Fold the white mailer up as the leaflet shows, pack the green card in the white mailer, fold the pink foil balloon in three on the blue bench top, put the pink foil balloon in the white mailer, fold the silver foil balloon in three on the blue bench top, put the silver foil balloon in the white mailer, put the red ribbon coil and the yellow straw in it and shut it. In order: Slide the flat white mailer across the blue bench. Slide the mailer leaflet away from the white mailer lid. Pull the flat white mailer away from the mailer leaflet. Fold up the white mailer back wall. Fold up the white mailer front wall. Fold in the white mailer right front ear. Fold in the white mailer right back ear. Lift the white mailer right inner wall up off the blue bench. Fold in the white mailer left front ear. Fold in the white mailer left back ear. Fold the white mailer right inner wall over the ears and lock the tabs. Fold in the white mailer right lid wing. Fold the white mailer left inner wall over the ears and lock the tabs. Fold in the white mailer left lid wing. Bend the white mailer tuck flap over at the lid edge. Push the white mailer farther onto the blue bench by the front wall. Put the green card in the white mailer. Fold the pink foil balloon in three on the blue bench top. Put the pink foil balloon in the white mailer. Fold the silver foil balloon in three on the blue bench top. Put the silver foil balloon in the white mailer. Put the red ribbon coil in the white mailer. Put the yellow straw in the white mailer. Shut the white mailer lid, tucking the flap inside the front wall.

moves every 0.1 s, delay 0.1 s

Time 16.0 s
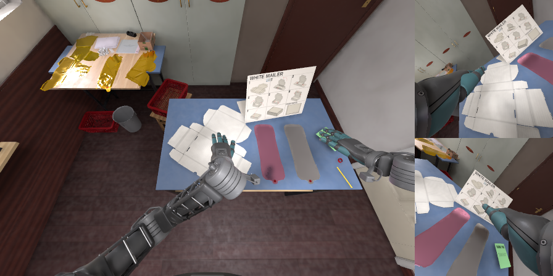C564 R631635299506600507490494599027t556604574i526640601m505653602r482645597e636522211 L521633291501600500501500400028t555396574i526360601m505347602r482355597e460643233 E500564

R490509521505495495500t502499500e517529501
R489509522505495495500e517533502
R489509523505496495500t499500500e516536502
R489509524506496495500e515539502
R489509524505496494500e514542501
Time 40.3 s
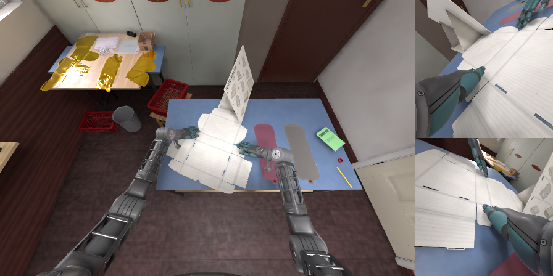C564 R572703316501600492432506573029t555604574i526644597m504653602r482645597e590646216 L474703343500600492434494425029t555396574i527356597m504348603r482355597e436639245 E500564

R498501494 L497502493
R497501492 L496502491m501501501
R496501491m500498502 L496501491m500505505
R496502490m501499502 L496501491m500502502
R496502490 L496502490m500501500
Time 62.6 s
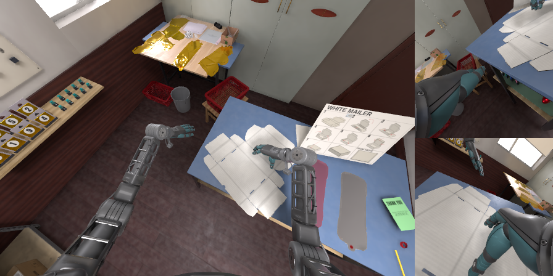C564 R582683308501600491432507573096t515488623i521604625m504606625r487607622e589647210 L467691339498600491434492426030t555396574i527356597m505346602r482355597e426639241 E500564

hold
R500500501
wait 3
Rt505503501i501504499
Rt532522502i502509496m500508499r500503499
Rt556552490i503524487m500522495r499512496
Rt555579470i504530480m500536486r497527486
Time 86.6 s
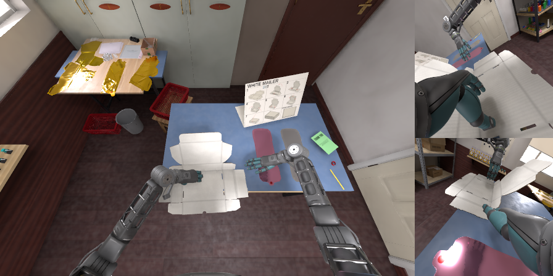C564 R590704297503599485401505509028t555604574i526641601m505653602r483645597e610637219 L486696279498600500402498480062t515492624i521415625m504416625r487414622e418645200 E500564

R505495447507512497500e503493424 L503502502500503501500t500491500i500505500m500502500
R503497447506512498500e496489428 L503502501500503501500t500498500i500501500m500501500
R499501448505512499500e489486433 L503502500500504501500t500491500i500504500m500504500
R496505448504512499500e483484438 L503502500500504501500t500503500i500499500m500499500
R491509449502512500500e477484443 L503502501500503501500m500499500
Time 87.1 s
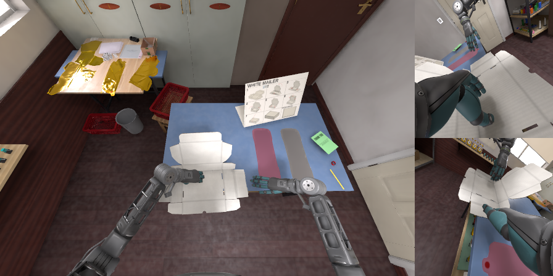C564 R592702269505600496405506532028t555604574i526641600m505653602r483645597e611633180 L487697280496600500401496487052t515485624i521418626m504418625r487417622e419645204 E500564

R488512450501512501500e473483449 L503503501500503501500i500499500
R486513451500512501500e470481453 L503506501500503501500
R485513451500512501500e468479457 L503511501500503501500
R485513451500512501500e466477460 L502520501
R487512452501511500500e467476465 L501527500
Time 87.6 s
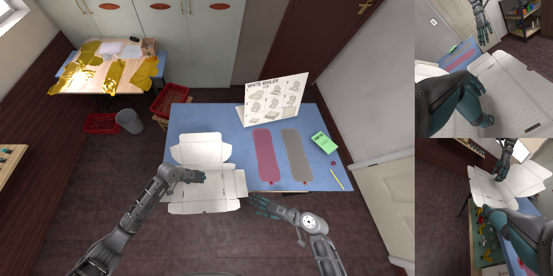C564 R586708242504600498415504553028t555604574i526641600m505653602r483645597e597623152 L489700280494600500400494493056t515488624i521418626m504417625r487417622e420646207 E500564

R492508469500507500500 L501527500
R497503488 L501524500
L501520502
L498521501
R500501500500500500500 L496521499i498495501
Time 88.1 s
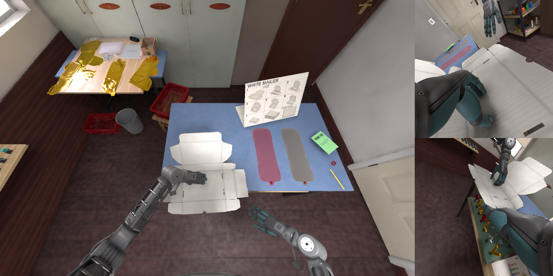C564 R582711229503600498421504562028t555604574i526641600m505653602r483645597e588616142 L491711280496600500400496493052t515488624i522422625m504420624r487417622e422647207 E500564

L494521499i498493502
Li498491502m499494502
Li497490502m499493502
Li497489502
Li496487502m499492503
R501498500 Li496486502m499491503
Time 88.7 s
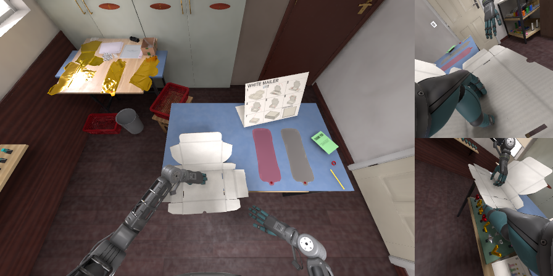C564 R582711229503600498421504562028t555604574i526641600m505653602r483645597e588616142 L491711280499600500400499494051t515488624i523423624m504421624r487417622e422647208 E500564

Lt499501500i496486502
R502498500 Lt499502500i495485502m499490503
L496521499i495484501
Lt500502500m498490502
Lt501500500i494483500
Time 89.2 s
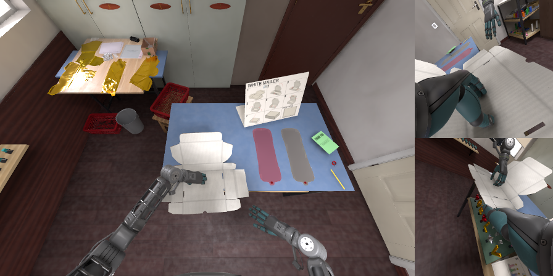C564 R582711229503600498421504562028t555604574i526641600m505653602r483645597e588616142 L491711280500600500400500494053t515489624i522421625m504419625r487417622e422646207 E500564

R498507496501501501500i501500500e503497499 L498520499
R489523488503504503500e503497499 L498518500i494483500m499490502
R483537481504506504500e501499500 L499517500i494482499
R480541478504507504500i500500499e499503502
R477536482504506504500e498505503 Lm500492502
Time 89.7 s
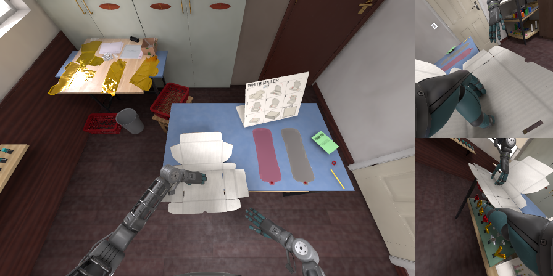C565 R577720224499600501424499565028t555604574i527640601m505653602r483645597e589615142 L490711280500600499400500495056t515489624i521419626m503417625r487417622e422646207 E500564

R469525488503504503500e496506503 Li496485499
R461515495i500504496e496505503 Lm499493502
R453506501500501500500i500506493e497505503 Li499490499
R451501505e497506505 Lm499495502
R452498511e492509506 Li500495499m499497502
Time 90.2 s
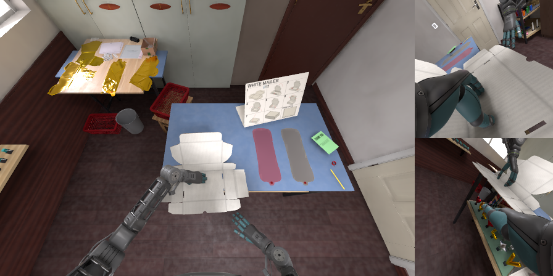C564 R558733219495600505429493570028t555604574i527640601m505653602r483645597e587618144 L490711281500600501400500494062t515489624i518410626m504414625r487417622e422646207 E500564

R458493515i500500499e486510505 Li501497499m499498502
R468486515499499500500e482506500 Li501498500m499499502
R481479510498498499500i500500499e486499496 Li502502500m499502501
R494472504498498497500i501504495r500500501e496491492 L497516496i502505501m499503501
R501467504497498496500e500488491 Li503506500
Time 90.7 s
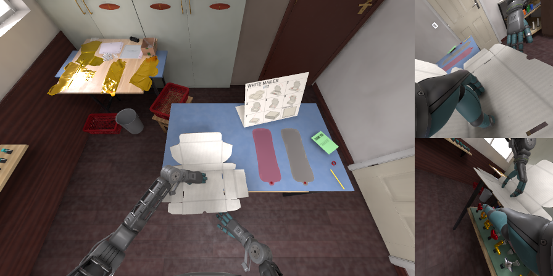C564 R537728224496600503428495569027t555604574i526639603m505653602r483643599e580621145 L491711281500600501400500494061t516489624i518411625m505415625r487417622e422646207 E500564

R502465507495498495500r499503497e498490492 Lt500493500i502504501
R501466511495499494500r498502497e497495496 Lt500484499i502508501m499503500
R500467514495500494500i500503496e500501500 Lt500479497i501511500m499504500
R499471519496501495500r497503496e506508507 Lt500486498m500505500
R499477525498500497500r497505494e515515515 Lt500498500m500503500
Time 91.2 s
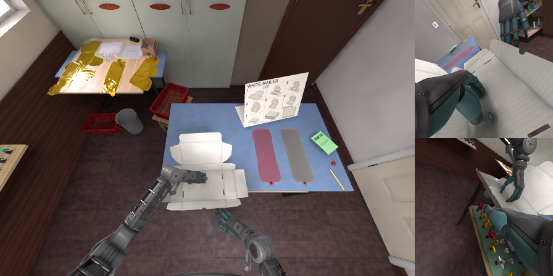C564 R538711228506600494427509567028t555604574i527640601m505653602r484640603e579618142 L491711281499600501400500493047t515478624i520414625m504418625r487417622e422647207 E500564

R498487528r496506493e524520523 Lt499516502i502503501m500498501
R498497530503500502500r495507492e528521527 Li502503502
R498507529505501505500m499500500r493510489e522518525 Lt500516501i502504501m500497501
R498515525505501506500r492511488e514514521 Lt500513501i502505502m500497502
R499522520505501505500r492510488e508512519 Lt500506500
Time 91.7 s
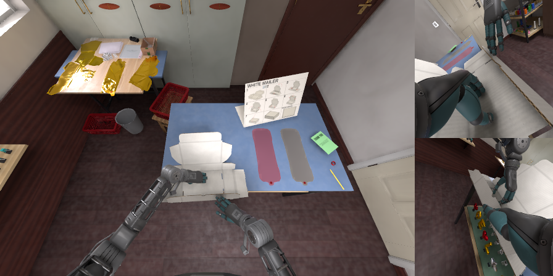C564 R537707241507600494426509567028t555604574i526640601m505653602r486639603e589627153 L491711282499600501400499493055t515486624i520414625m504418625r487417622e422647207 E500564

R499526515505500505500r492508490e506511517 Lt500501500i502507502
R499524512e503511515 Lt500497500i503507501m499496501
R498516508499500500500 Li503506501
Rm500498502r491503496
Rm500498503r492502497 Li504503501
